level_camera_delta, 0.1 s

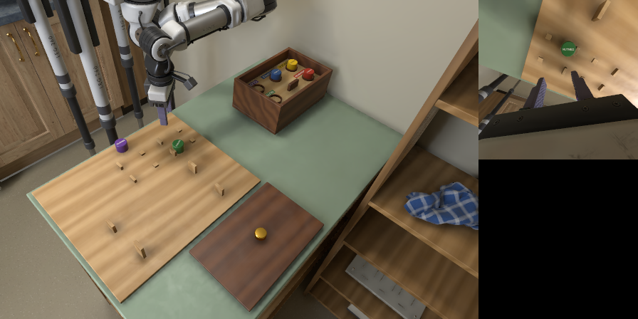R -168 648 721, 0 100 0, -7 0 -100, 50. Base. Camera 770, 5 76 65, 100 -7 0

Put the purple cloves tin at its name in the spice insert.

R439509478500516501500
